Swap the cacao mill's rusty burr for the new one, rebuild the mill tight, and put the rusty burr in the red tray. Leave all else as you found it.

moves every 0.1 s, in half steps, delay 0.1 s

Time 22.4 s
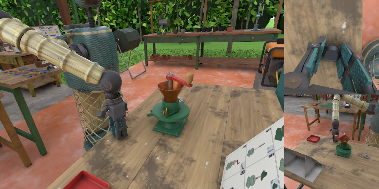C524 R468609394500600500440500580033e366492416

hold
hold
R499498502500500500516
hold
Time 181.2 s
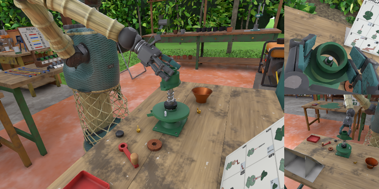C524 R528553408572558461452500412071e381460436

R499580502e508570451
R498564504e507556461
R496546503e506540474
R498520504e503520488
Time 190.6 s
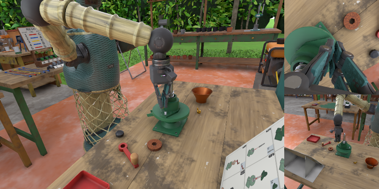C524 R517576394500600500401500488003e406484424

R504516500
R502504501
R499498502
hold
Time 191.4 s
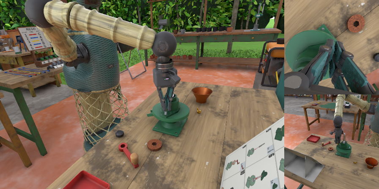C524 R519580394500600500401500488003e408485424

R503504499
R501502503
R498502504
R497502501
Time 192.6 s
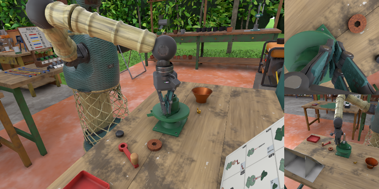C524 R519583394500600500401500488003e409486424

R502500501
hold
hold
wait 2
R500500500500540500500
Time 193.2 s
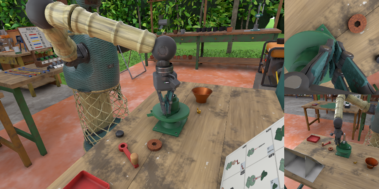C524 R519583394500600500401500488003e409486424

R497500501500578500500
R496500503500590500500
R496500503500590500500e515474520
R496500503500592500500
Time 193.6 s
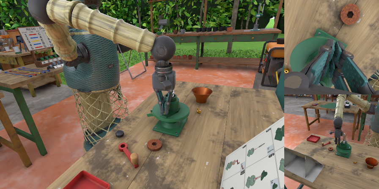C524 R518583394500600500406500534003e411481427

R497502505502592501500
R499502506502592501500
R499502506500584500500e518474527
R500502504500552500500
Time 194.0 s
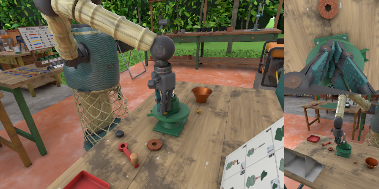C524 R518583394500600500450500587003e415475433

hold
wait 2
R500500500500500500500
hold
hold
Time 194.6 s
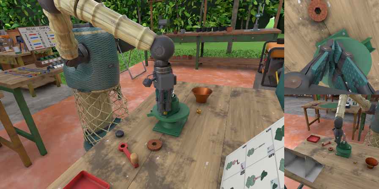C524 R517583395500600500472500596003e417473435

hold
R502500501500500500510
R502500501500500500507
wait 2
R499492502
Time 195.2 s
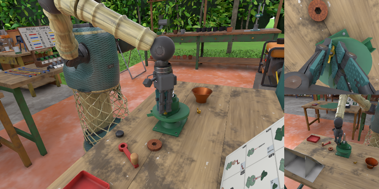C524 R518583395499600500472500596013e417473435

R498480499501500498500
R500472496498510490500
R503476495492528474500
R506482496489544457500
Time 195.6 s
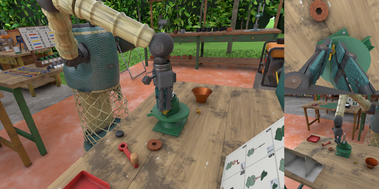C524 R518579394503600499475501597013e414471435

R506486496490552446500
R504488495490554442500
R504490491492550443500e478444545
R504490491495544445500e505448554
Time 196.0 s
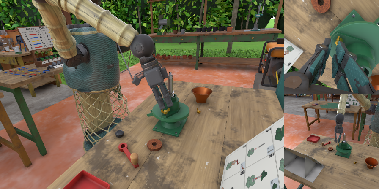C524 R519577393536592484514511598013e404460441

R499492488499538451500
R496494485499530460500
R499494488500518473500
hold
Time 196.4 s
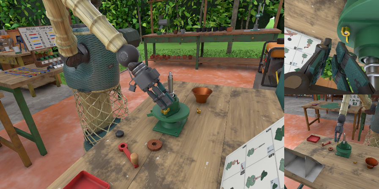C524 R519575390560574468545502589013e408450453

hold
hold
R501500503
hold
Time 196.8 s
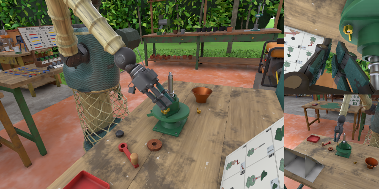C524 R519574389562571467547500588013e410449454

R498506499500502500500
R498524499
R498534504
R492524516
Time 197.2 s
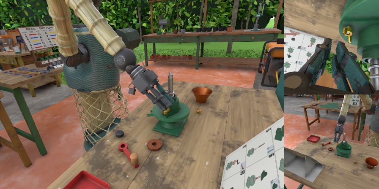C524 R519577389562571466548500588013e412450455

R491504529
R496498540
R504500537
R509504518
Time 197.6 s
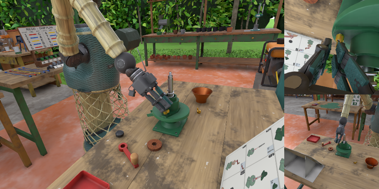C524 R518579394563570466548500588012e417448460

R515504496
R523500480
R520500476
R505498471
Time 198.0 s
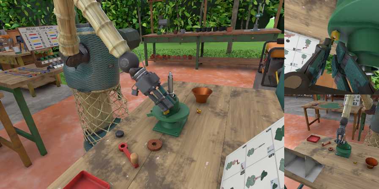C524 R522580394562571466548500588013e419449459

R488496470
R473500483
R470500497
R479500516
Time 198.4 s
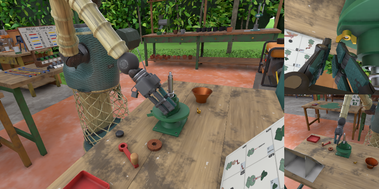C524 R520580389562571466548500588014e415451454

R488502530
R496502540
R505502536
R516498512
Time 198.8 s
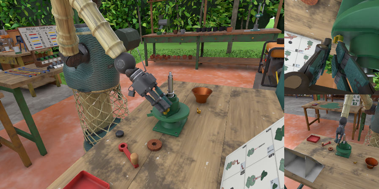C524 R517580394562571466548500588013e416448459

R524500492
R526502479
R520500476
R505496471
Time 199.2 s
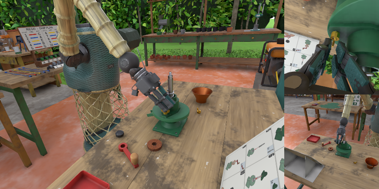C524 R522580394562571466548500588013e419450459

R487498472
R473500483
R470500497
R477500516
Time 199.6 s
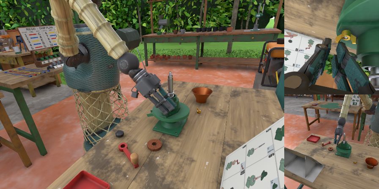C524 R520580389562571467548499588014e414452454

R486502529
R497502539
R505500536
R517498515
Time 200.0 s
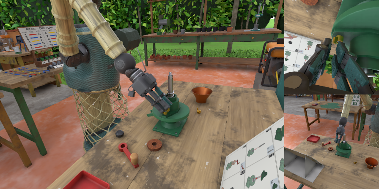C524 R517580394562571466548500588014e416448459

R526500492
R526502479
R518500476
R505496471
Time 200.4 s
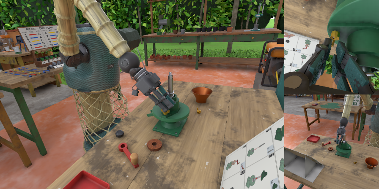C524 R522580394562571466548500588013e419450459

R489498472
R473500483
R468500498
R477500516
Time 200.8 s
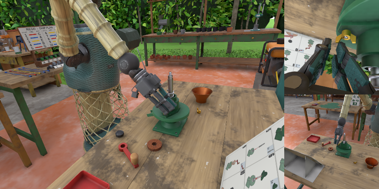C524 R520580389562571467548500588014e415452454

R488502530
R497502539
R505500536
R518498513
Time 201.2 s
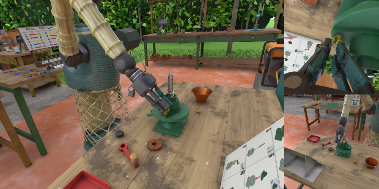C524 R517580394562571466548500588014e416448459

R522500495
R513502491
hold
hold
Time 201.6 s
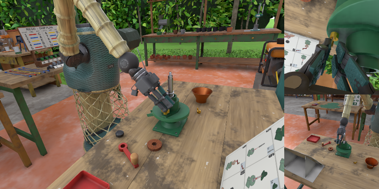C524 R521580395562571466548500588013e419449460

hold
R511500490
R518500480
R508500473
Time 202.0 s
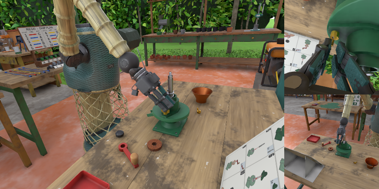C524 R522580394562571466548500588013e419449459

R491500469
R475500479
R468500493
R476500513
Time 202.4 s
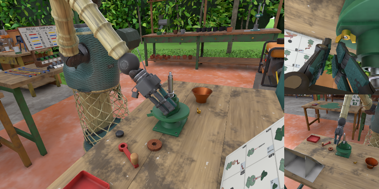C524 R521580389562571467548500588014e415452454

R484500528
R495502538
R504502537e532484540
R516500517
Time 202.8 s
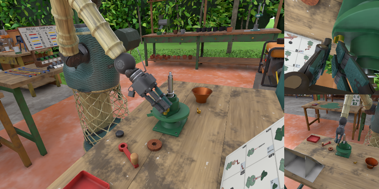C524 R517580394562571466548500588013e416449459

R524500496
R525502481
R520500476
R508498473
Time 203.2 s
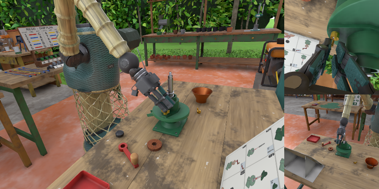C524 R521580394562571466548500588013e419450460

R492496470
R476500480
R468500493
R474500512
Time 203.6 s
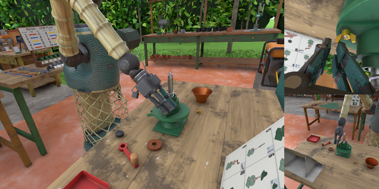C524 R521580389562571467548500588014e415452454

R484502528
R495502538
R503502539
R515498516
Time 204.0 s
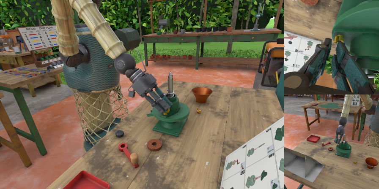C524 R518580394562571466548500588013e416449459

R522500495
R525502481
R522500477
R508498473
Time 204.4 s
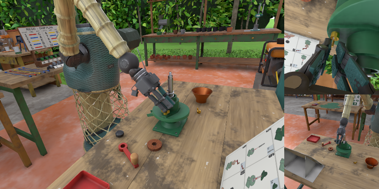C524 R521581394562571466548500588013e419450459

R492498470
R475500479
R468500493
R475500515
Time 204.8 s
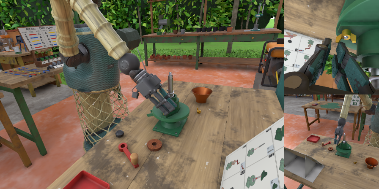C524 R521580389562571467548500588014e415452454

R484502528
R497502539
R505502540
R510504520
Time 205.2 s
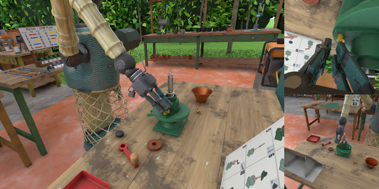C524 R518580394563570466548500588012e416449459

R515504501
R522500482
R522500477
R508498473
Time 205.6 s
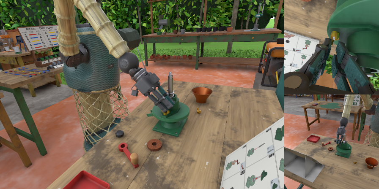C524 R522581393562571466548500588013e419451458

R492498470
R476500480
R469500494
R476500513
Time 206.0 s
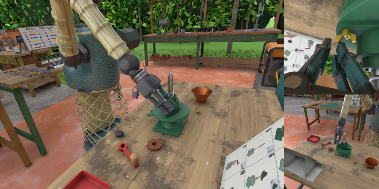C524 R520580389562571466548500588014e414451454

R484502528
R496502540
R504502542
R512504521
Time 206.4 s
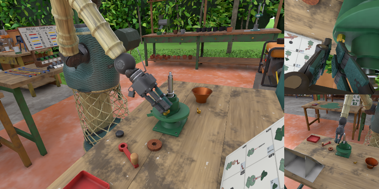C524 R518580394562570466548500588012e416449459

R514504502
R511500492
R504500495
hold
